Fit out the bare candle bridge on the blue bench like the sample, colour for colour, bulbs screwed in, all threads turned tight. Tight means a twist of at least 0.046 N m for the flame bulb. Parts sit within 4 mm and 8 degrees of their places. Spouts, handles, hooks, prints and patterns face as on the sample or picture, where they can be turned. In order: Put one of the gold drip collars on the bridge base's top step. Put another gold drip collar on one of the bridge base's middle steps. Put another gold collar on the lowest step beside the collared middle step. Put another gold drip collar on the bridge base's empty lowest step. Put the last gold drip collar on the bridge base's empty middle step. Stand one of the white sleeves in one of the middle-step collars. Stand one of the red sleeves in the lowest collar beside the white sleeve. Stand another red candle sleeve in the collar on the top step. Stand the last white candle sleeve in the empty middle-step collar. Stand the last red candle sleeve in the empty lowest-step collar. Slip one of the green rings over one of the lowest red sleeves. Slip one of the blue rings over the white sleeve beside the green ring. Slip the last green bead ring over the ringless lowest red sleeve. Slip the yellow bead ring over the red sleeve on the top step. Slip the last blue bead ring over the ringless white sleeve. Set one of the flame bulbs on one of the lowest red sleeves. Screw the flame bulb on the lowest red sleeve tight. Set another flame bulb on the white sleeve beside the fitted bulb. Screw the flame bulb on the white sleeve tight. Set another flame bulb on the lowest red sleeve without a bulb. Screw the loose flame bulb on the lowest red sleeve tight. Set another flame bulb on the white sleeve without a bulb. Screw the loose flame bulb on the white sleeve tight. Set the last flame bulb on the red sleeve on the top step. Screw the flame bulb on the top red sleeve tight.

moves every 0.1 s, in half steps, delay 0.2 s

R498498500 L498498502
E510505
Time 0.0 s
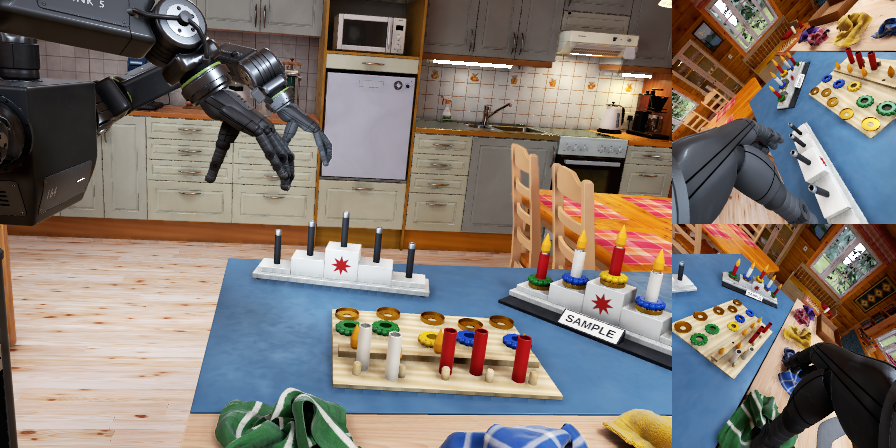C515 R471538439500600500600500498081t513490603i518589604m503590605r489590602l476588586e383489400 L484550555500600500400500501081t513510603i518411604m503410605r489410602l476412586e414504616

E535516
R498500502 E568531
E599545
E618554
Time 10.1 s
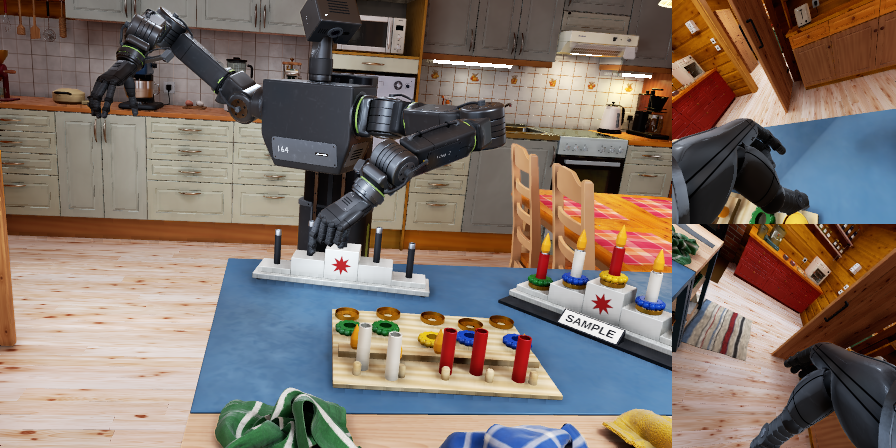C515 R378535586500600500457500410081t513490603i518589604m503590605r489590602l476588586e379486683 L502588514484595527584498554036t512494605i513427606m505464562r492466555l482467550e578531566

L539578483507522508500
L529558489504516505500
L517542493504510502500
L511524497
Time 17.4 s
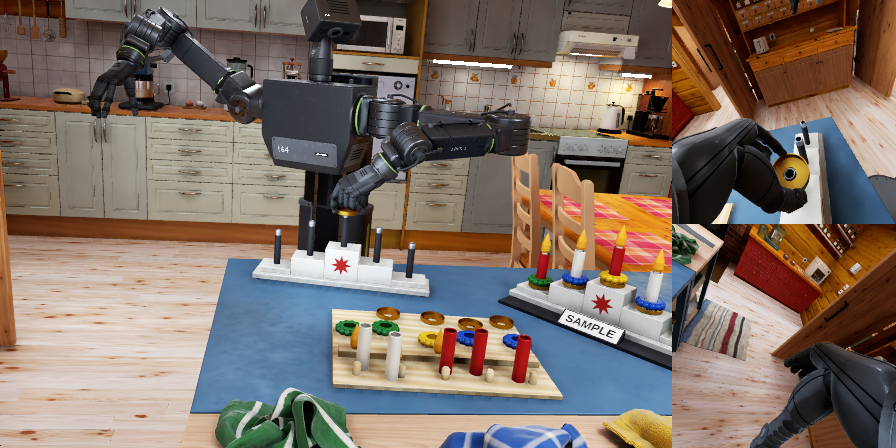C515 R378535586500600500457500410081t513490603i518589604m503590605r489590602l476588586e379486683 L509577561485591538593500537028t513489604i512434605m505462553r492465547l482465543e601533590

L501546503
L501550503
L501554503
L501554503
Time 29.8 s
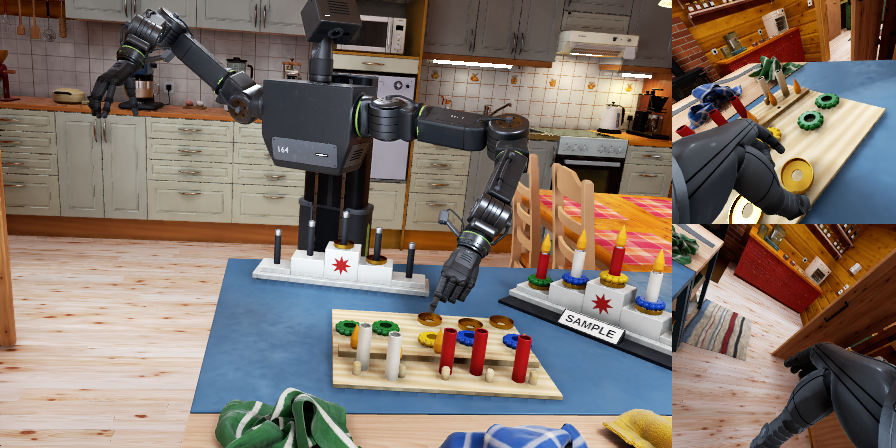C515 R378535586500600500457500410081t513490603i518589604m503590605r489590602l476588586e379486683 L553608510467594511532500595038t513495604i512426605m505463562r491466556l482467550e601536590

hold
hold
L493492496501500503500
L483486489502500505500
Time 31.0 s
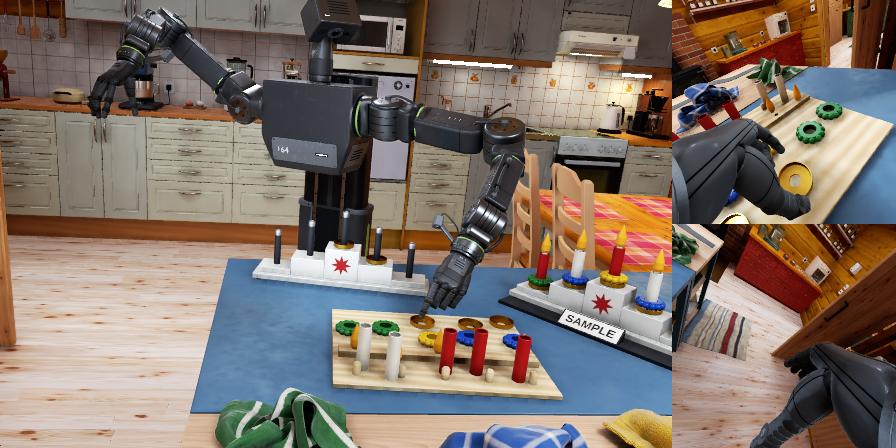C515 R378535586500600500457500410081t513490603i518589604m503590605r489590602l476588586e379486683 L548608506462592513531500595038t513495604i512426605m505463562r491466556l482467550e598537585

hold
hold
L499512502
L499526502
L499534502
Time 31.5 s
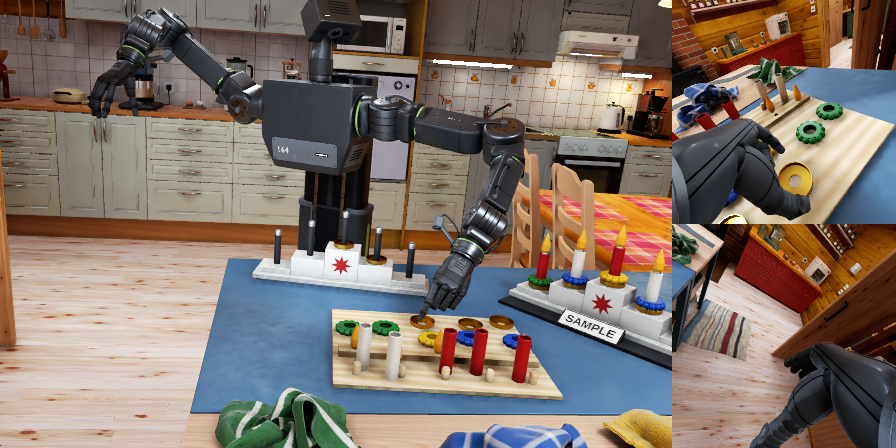C515 R378535586500600500457500410081t513490603i518589604m503590605r489590602l476588586e379486683 L548609505461591513531500595038t513495604i512426605m505463562r491466556l482467550e597538584

L499534502
L499524502
hold
hold
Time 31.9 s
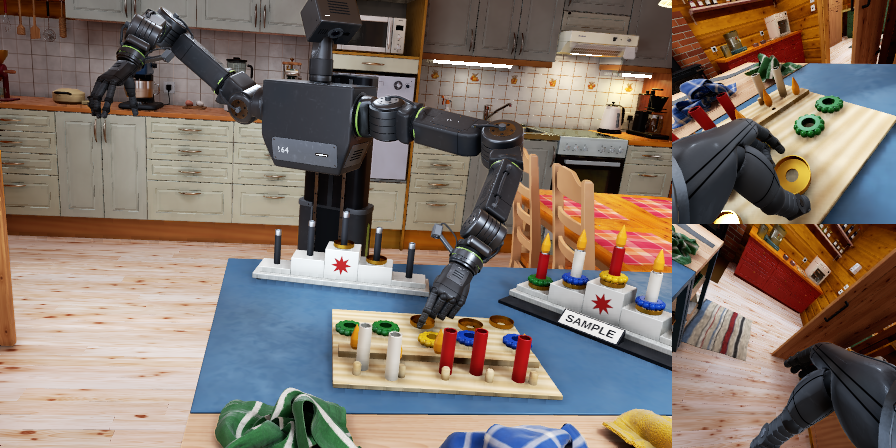C515 R378535586500600500457500410081t513490603i518589604m503590605r489590602l476588586e379486683 L547614505461591513531500595038t513495604i512426605m505463562r491466556l482467550e596539583

hold
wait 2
Lt499494500i500506500
Lt499489500i500512500
Lt500496500i501505500
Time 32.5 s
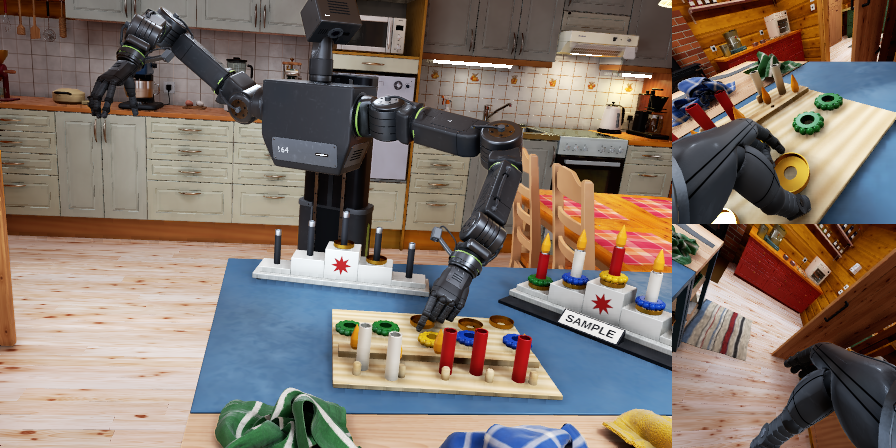C515 R378535586500600500457500410081t513490603i518589604m503590605r489590602l476588586e379486683 L547614505461591513531500595038t513495604i512427605m505463562r491466556l482467550e596539582

Lt500491500i501508500m500500498r500500498l500500499
L501492503t500489499i501508499m500500497l501500498
L500476504r500500497
L500452513500502500500t500489499i501508499m500500497l501500498
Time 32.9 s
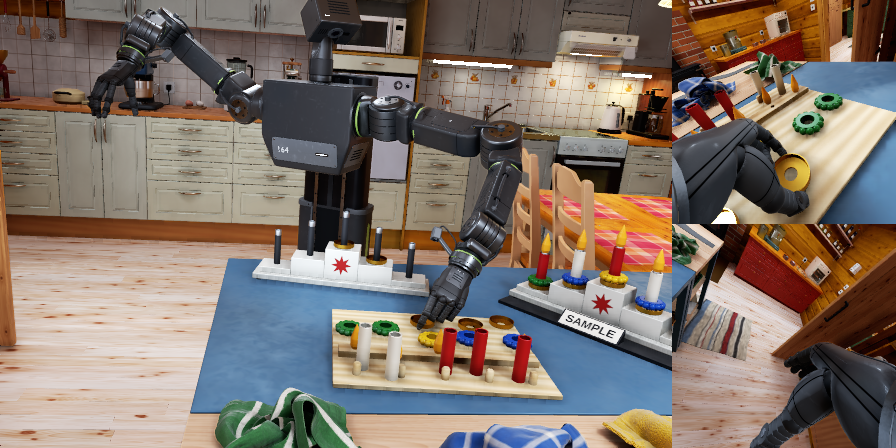C515 R378535586500600500457500410081t513490603i518589604m503590605r489590602l476588586e379486683 L547614505461591513531500595031t513491604i513434605m505463561r491466555l482467549e596539582

L499426527500504500500i501510499r500500498l501500498
L499410552500506500500m500500497r500500498l500500498
L498402579500510500500r500500498l500500498
L498406604500512500500
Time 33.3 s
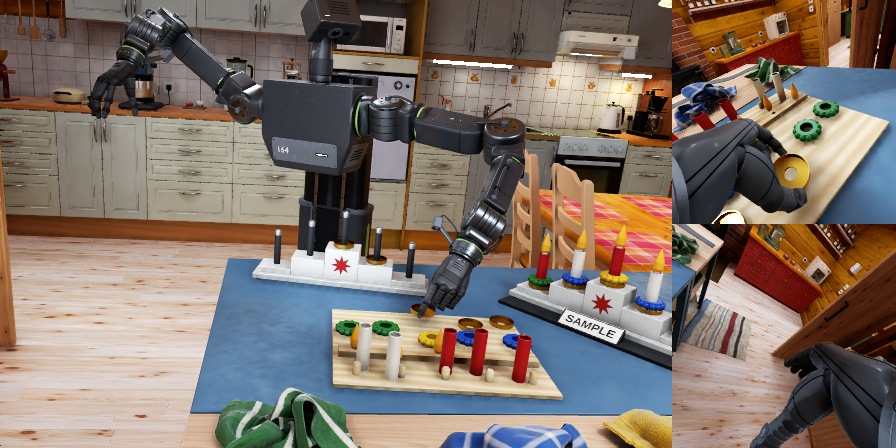C515 R378535586500600500457500410081t513490603i518589604m503590605r489590602l476588586e379486683 L547607507462591513532500595027t513489604i513434605m505463558r492466552l483467547e598538585

Re498500499 L500414621500514500500m500500498r500500498l500500498e549482606
L499426632500516500500
L498434638500516500500
L497446640502514501500i500509499m500499498r500499498l500499499
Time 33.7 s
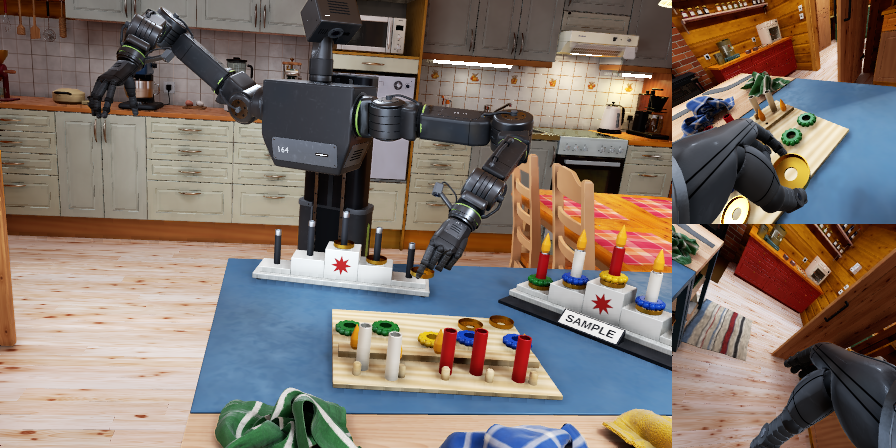C515 R378535586500600500457500410081t513490603i518589604m503590605r489590602l476588586e379486683 L548593523463592515538500593028t513489604i513435605m505463555r492466550l482467545e605533598

L497458635502512501500
L497474622502510501500
L498492604502510501500
L498508579e504498564
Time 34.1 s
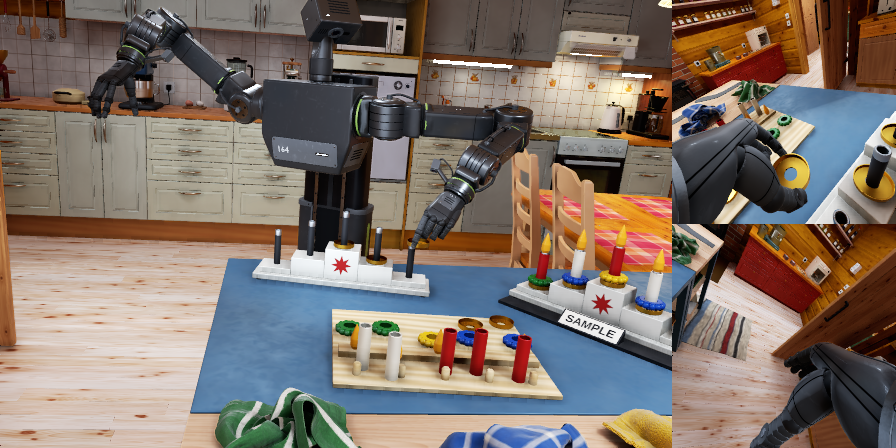C515 R378535586500600500457500410081t513490603i518589604m503590605r489590602l476588586e379486683 L547585543464592517544500590028t513489604i512435605m505462553r492466548l482466543e611531617

L499518552
L498520529
L500514513
hold
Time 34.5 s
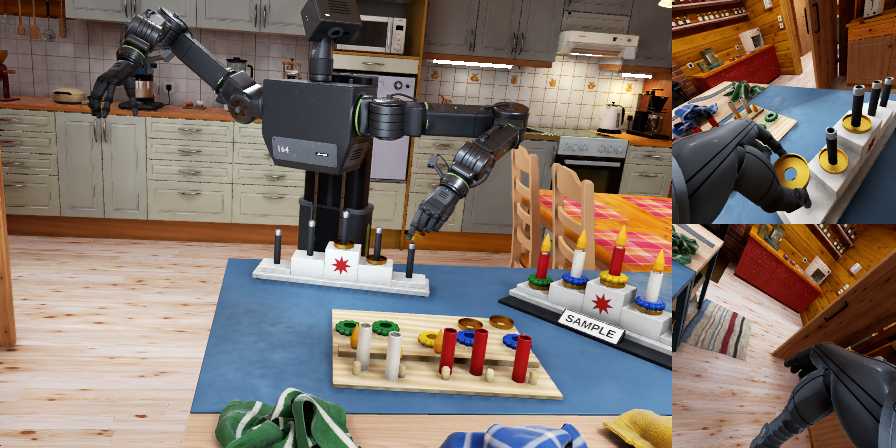C515 R378535586500600500457500410081t513490603i518589604m503590605r489590602l476588586e379486682 L547587555465592519547500588028t513489604i512435605m505462553r492466548l482466543e612530629

hold
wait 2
L499500502
L497504501499500502500
L497506501
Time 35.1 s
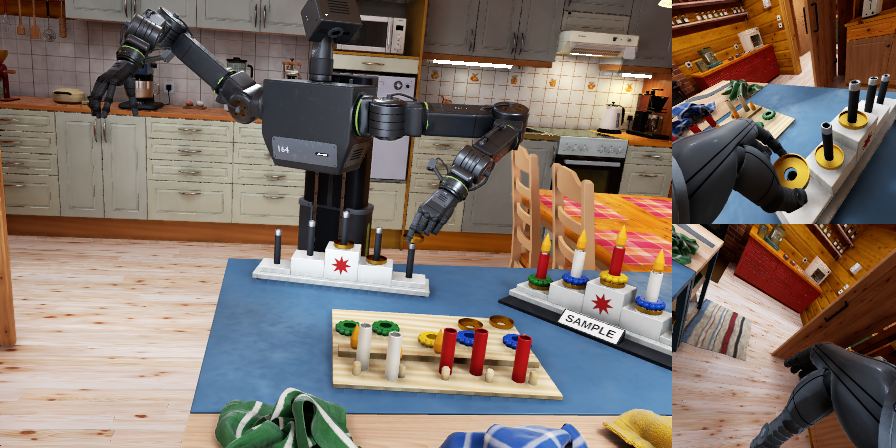C515 R378535586500600500457500410081t513490603i518589604m503590605r489590602l476588586e379486682 L547588556465591519547500588028t513489604i512435605m505462553r492466548l482466543e612530629

L499508502
L499508502
L499510502
L499514502
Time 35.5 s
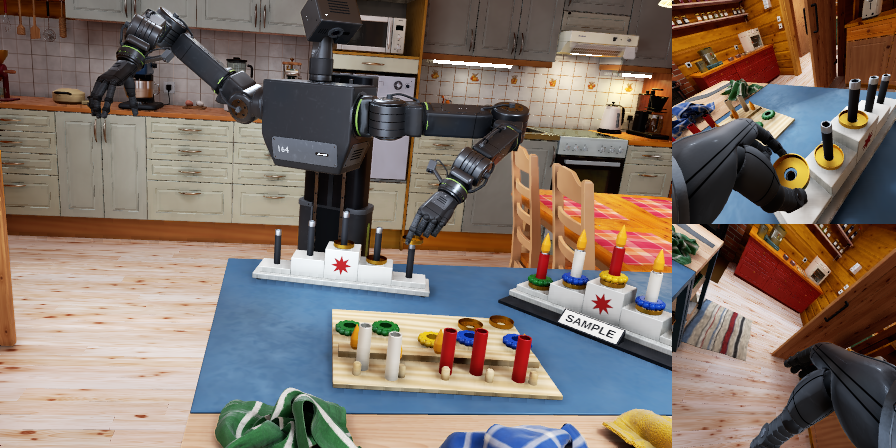C515 R378535586500600500457500410081t513490603i518589604m503590605r489590602l476588586e379486682 L547589556464591519547500588028t513489604i512435605m505462553r492466548l482466543e612530629

L501520503
L501530503
L502540501
L502548501
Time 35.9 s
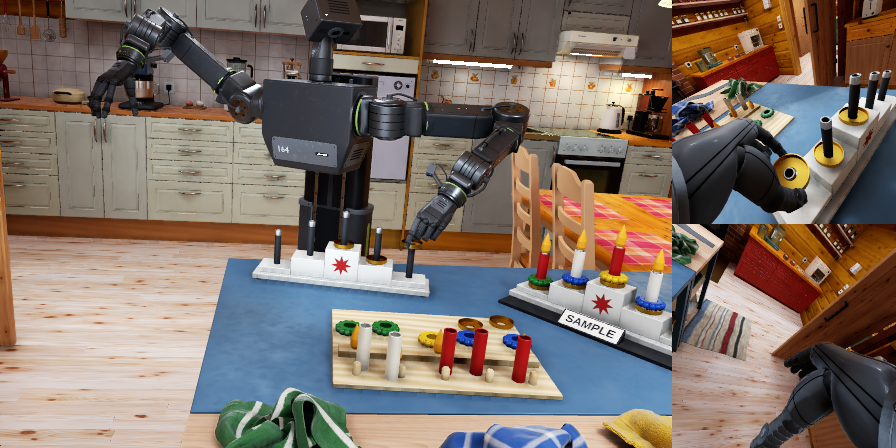C515 R378535586500600500457500410081t513490603i518589604m503590605r489590602l476588586e379486682 L547591556464591519547500588028t513489604i512435605m505462553r492466548l482466543e612530628

L501552503
L501554503
L501554503
L501550503
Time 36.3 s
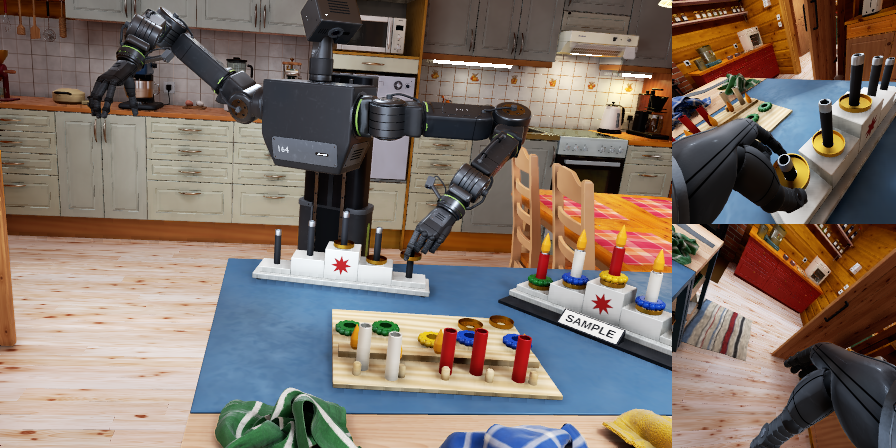C515 R378535586500600500457500410081t513490603i518589604m503590605r489590602l476588586e379486682 L547600556464591519547500588028t513489604i512435605m505462553r492466548l482466543e612531624

L501544503
L501532503
L501522503
hold
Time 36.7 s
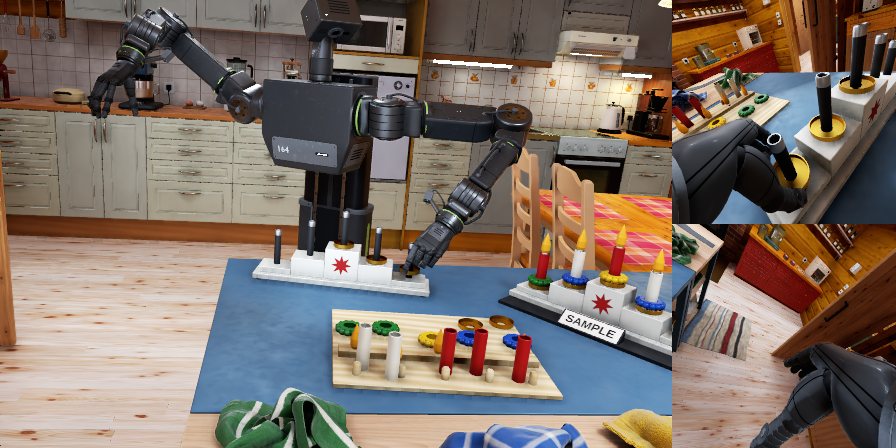C515 R378535586500600500457500410081t513490603i518589604m503590605r489590602l476588586e379486682 L547607556464591519547500588028t513489604i512435605m505462553r492466548l482466543e611532621

hold
hold
hold
L499496502t500493499i501507499r500499499l500499500
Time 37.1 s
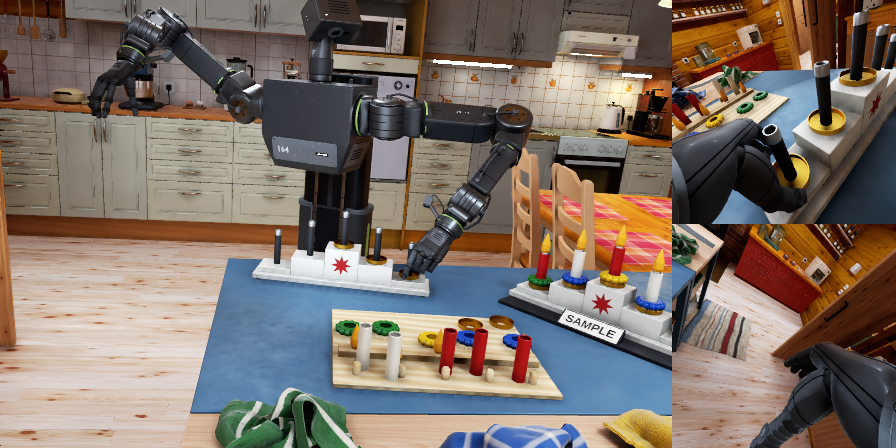C515 R378535586500600500457500410081t513490603i518589604m503590605r489590602l476588586e379486683 L547609556464591519547500588028t513489604i512435605m505462553r492466548l482466543e611532620

L499492502t500498500i500502500
L499482502500498500500t500501500i500499500r500501500l500501500e503500511
L502466501500496500500t500501500i500499500r500501501l500501500e501494523
L503442499500488500500t500502500i500498500e502488533
L505418496500482500500t500502500i500498500e501480539
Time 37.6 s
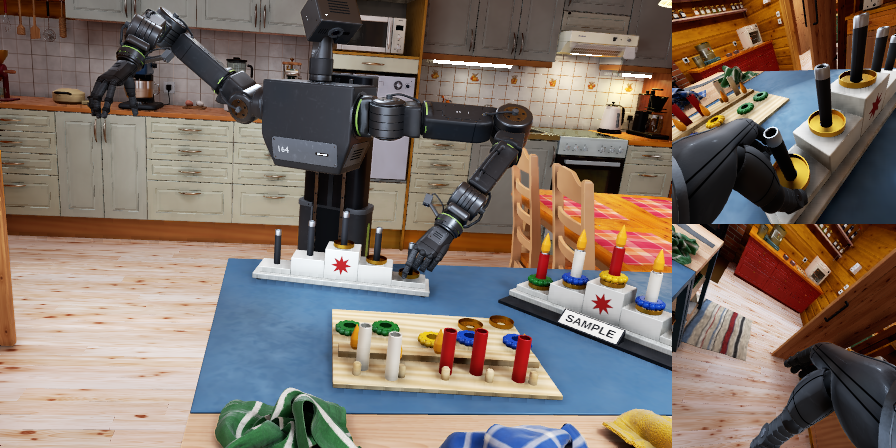C515 R378535586500600500457500410081t513490603i518589604m503590605r489590602l476588586e379486682 L547608556464591519547500588030t513490604i512433605m505462553r492466548l482466543e611532620

L509396484500472500500t500506500i500494500m500500501r500500501l500500501e501476544
L516388470500464500500t500504500i500494500m500501504r500500503e499478536
L526400448500456500500m500502506r500501503l500500503e499484518
L536424431500452500500m500501506r500501503l501500503e498490495
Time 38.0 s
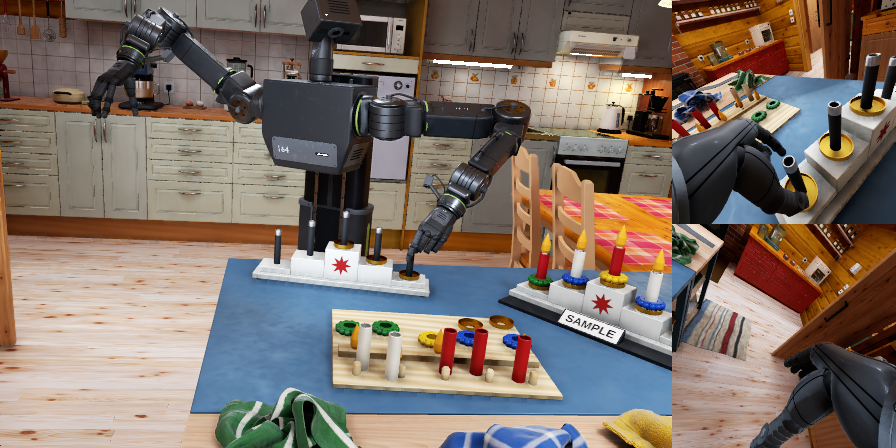C515 R378535586500600500457500410081t513490603i518589604m503590605r489590602l476588586e379486682 L548595554462591515538500593035t513494604i512429605m505462553r492466549l481467544e612530626

L540458419500450500500m500500505r500500504e501500478
L542488416499450502500m500500504e500502463
L541512417497448501500r500499503l500500501e496510452
L540528419497448501500l500500501
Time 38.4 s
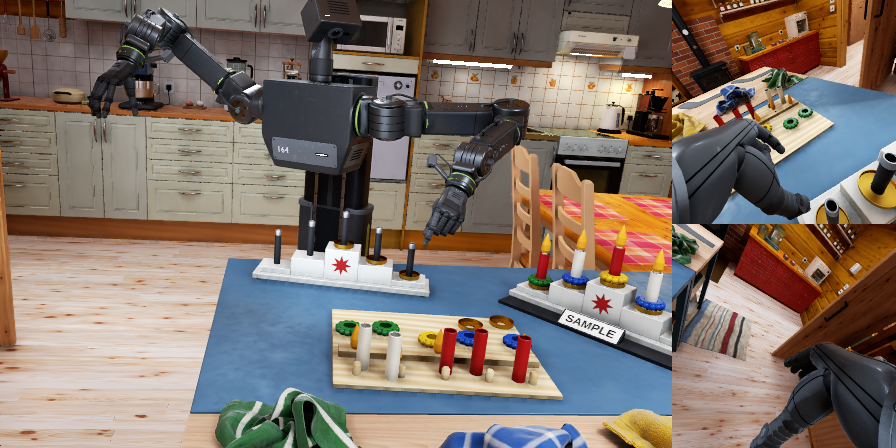C515 R378535586500600500457500410081t513490603i518589604m503590605r489590602l476588586e379486682 L554584541460591505510499599038t513495604i512426605m505463561r492467554l482467547e612528625

L539538421498448499500l500500501
L539546421498450499500l500500501
L542552416498450499500l500500501
L543560412498450499500l500500501
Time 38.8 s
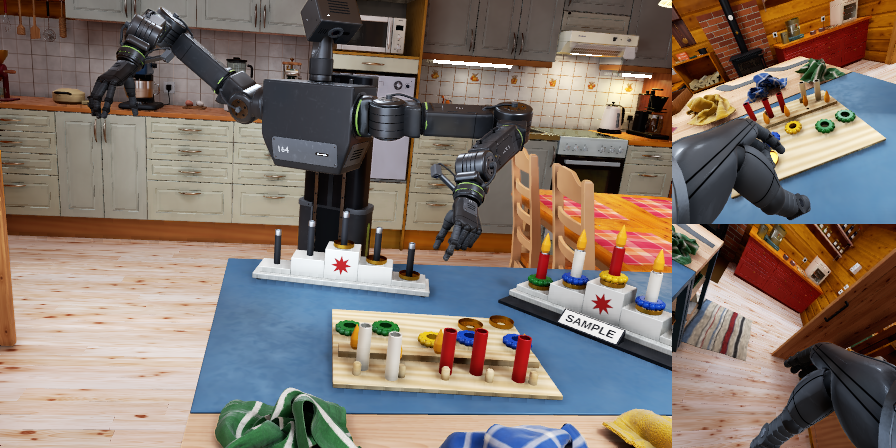C515 R378535586500600500457500410081t513490603i518589604m503590605r489590602l476588586e379486682 L559588530459591495486500599038t513495604i512426605m505464562r492466555l482467548e611529619

L543564412498454499500l500500501
L541564417499460497500
L534560430499468497500
L526556444499476497500
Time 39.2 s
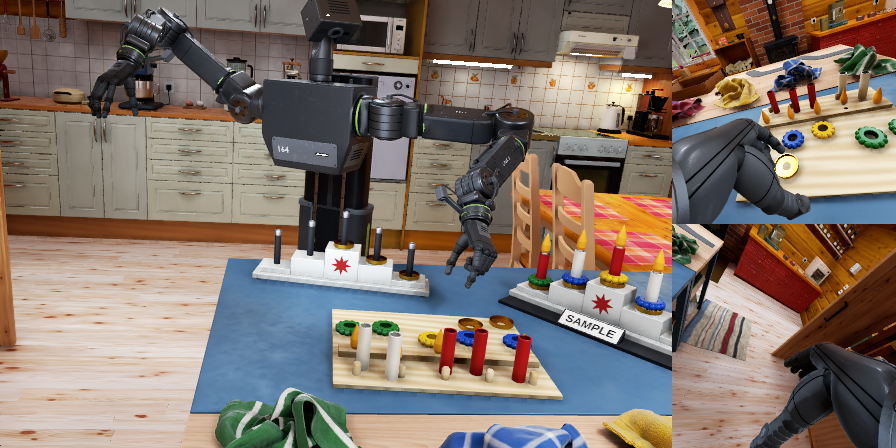C515 R378535586500600500457500410081t513490603i518589604m503590605r489590602l476588586e379486683 L566597516462591484461500592038t513495604i512426605m505464562r492466555l482467549e609532608

L519546460499484497500
L513536475498488499500l501501501
L507522488
L502512496500496500500
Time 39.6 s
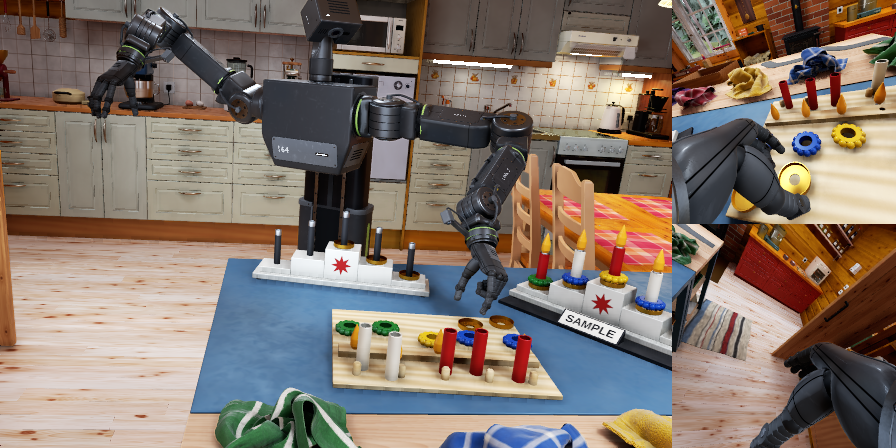C515 R378535586500600500457500410081t513490603i518589604m503590605r489590602l476588586e379486683 L570606507465591480450500586038t513495604i512426605m505464562r492466555l482467549e605534598

hold
hold
hold
hold
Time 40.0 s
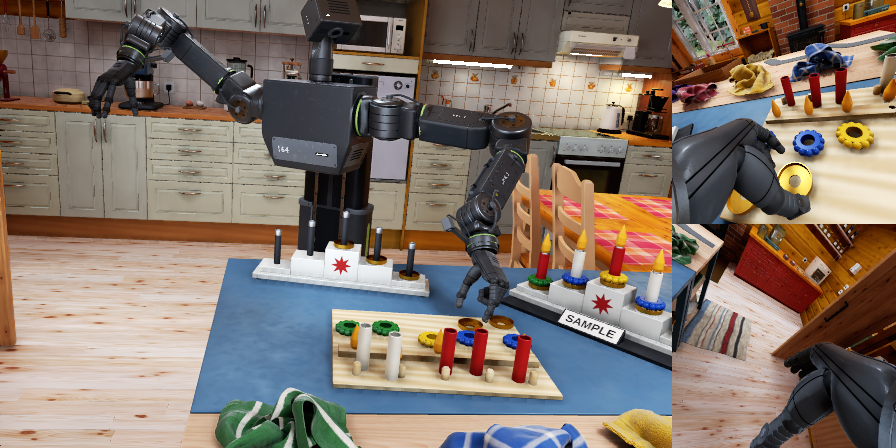C515 R378535586500600500457500410081t513490603i518589604m503590605r489590602l476588586e379486683 L570608505465591479448500585038t513495604i512426605m505464562r492466555l483468550e604535595

L499514502
L500528500
L500536500
L499534502
L499522502
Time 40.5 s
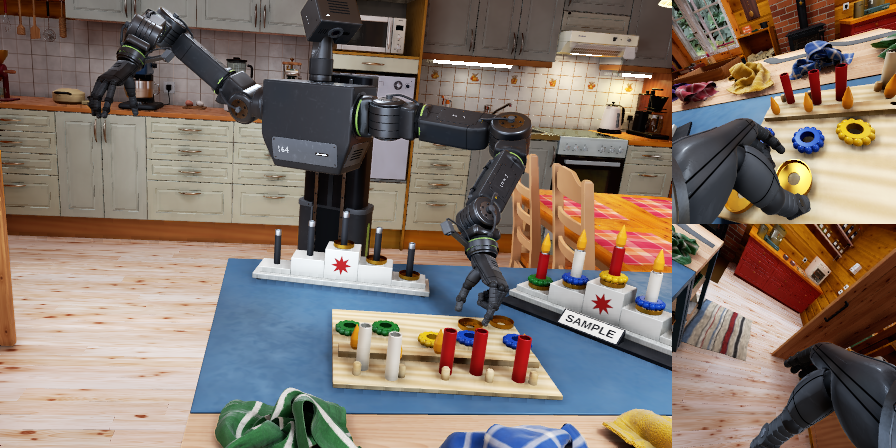C515 R378535586500600500457500410081t513490603i518589604m503590605r489590602l476588586e379486683 L570611505465591479448500585038t513495604i512426605m505464562r492466555l483468550e604535595

hold
hold
hold
hold
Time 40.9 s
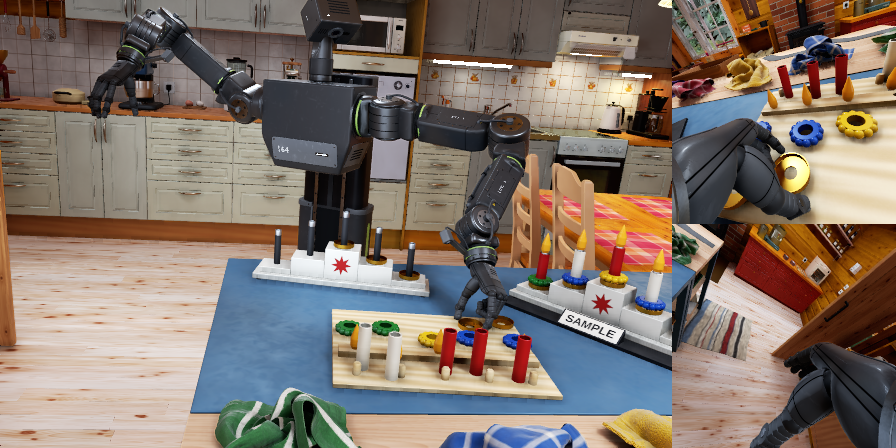C515 R378535586500600500457500410081t513490603i518589604m503590605r489590602l476588586e379486683 L570614505465591479448500585038t513495604i512426605m505464562r492466555l483468550e603536592

Lt500497500i501503500
Lt499492500i500508500
Lt500497500i500506500
Lt500494500i500505500m500500499l500500499
Lt500489500i501509500m500500497r500500497l500500498
hold
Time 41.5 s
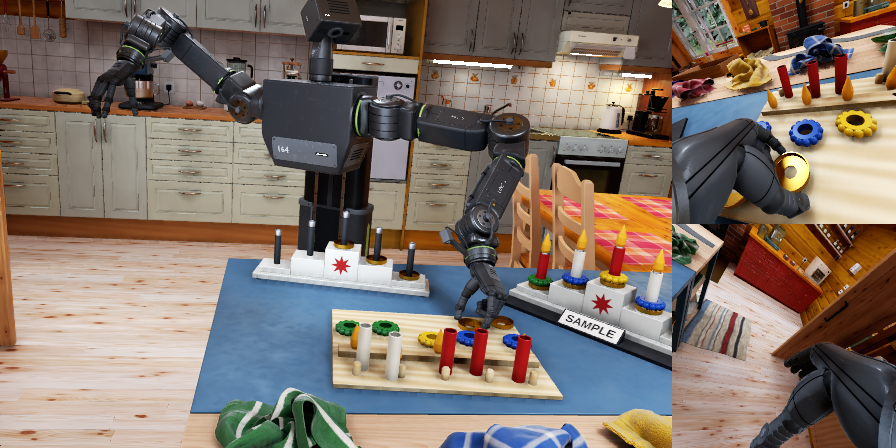C515 R378535586500600500457500410081t513490603i518589604m503590605r489590602l476588586e379486683 L570614505465591479448500585033t513493604i513430605m505464562r492466555l483468550e602536592

L499500502t500490499i501509499m500500497l501500498
L493488505498504499500t500489499i500508499m500500497r500500498l501500498
L483474511498510499500t500488499r500500498
L464456524498520499500t500489499i500508499m500500497r500500498l500500498
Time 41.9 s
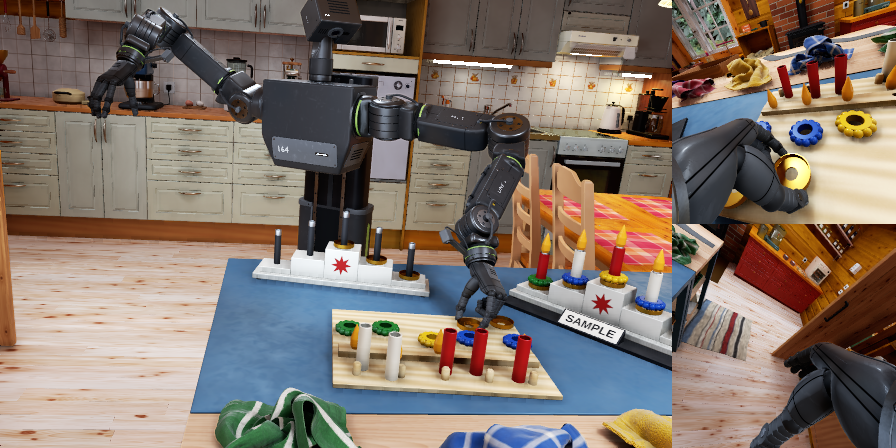C515 R378535586500600500457500410081t513490603i518589604m503590605r489590602l476588586e379486683 L570614505465591479448500585028t513490605i513434605m505464559r492466553l483468548e603536593

L446442537500530500500r500500498l500500498
L426428548500540500500
L410422556500550500500i501509499m500500498r500500498l500500498
L398418561500560500500
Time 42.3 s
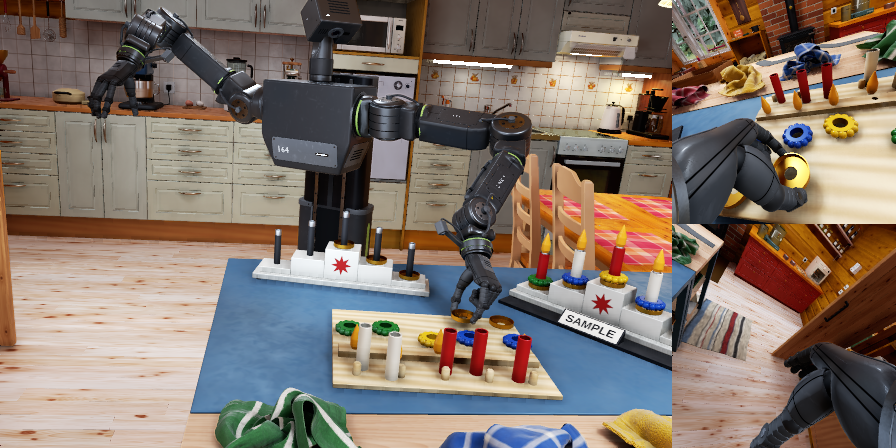C515 R378535586500600500457500410081t513490603i518589604m503590605r489590602l476588586e379486683 L566609508464591481455500589027t513488605i512434605m505464556r492466551l483467546e604535596

L395416563500568500500e511492526
L392414564500578500500m500499499r499499499l500499499e507496517
L392414564499586502500e502500505
L392416564499592502500
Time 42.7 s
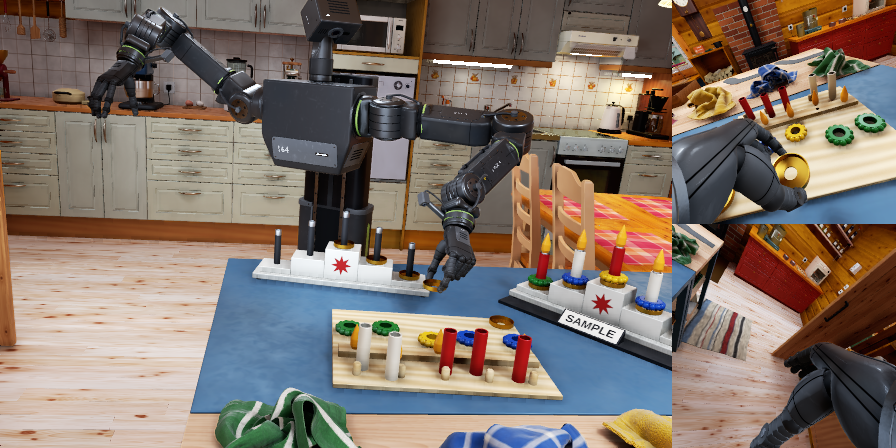C515 R378535586500600500457500410081t513490603i518589604m503590605r489590602l476588586e379486683 L549596518461592494487500599027t513488605i512434605m505464554r492466549l482467544e607533602

L393418562501596503500
L394420561501600503500m500499499r500499499l500499500
L398422558501602503500
L400424557501602503500
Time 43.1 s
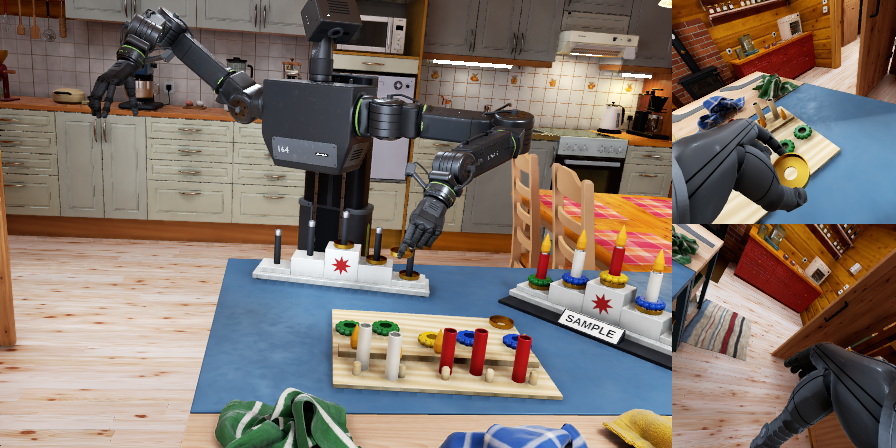C515 R378535586500600500457500410081t513490603i518589604m503590605r489590602l476588586e379486683 L533584528463592513533500594028t513488605i512434605m505463553r491465548l482466543e606533599

L400428557501602503500
L400430557501602503500
L399434559501602503500
L396436562501602503500
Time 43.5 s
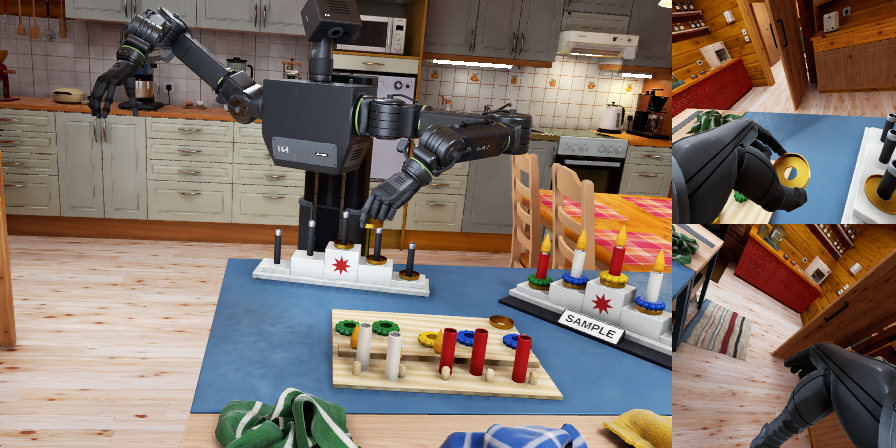C515 R378535586500600500457500410081t513490603i518589604m503590605r489590602l476588586e379486683 L520574536473592529572499569028t513488605i512434605m505462553r491465547l482466543e602533591

L391442566501600503500e400482395
L385448569501600503500e385480394
L379460575500598500500e371480398
L375480578500592500500e357484406
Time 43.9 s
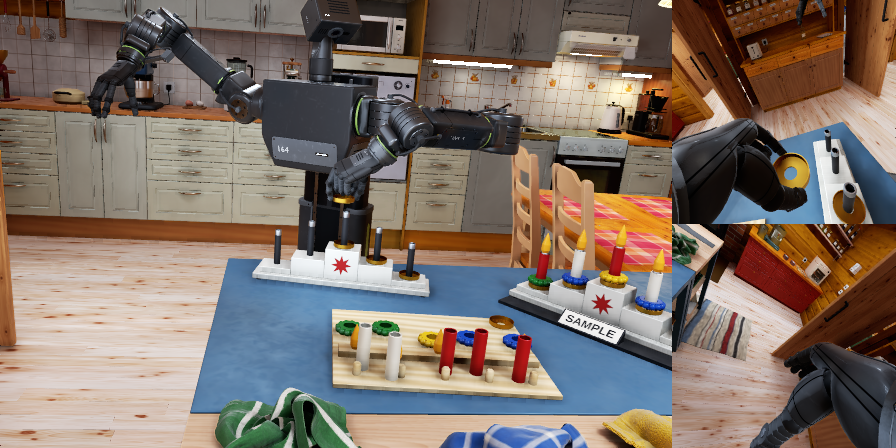C515 R378535586500600500457500410081t513490603i518589604m503590605r489590602l476588586e379486683 L503563546494592540599500515028t513488605i512434605m505462553r491465547l482466543e586530572

L376506581500586500500e353482420
L387542573502580501500e357488436
L405574562502572501500e361498449
L428598548499562502500e380508464
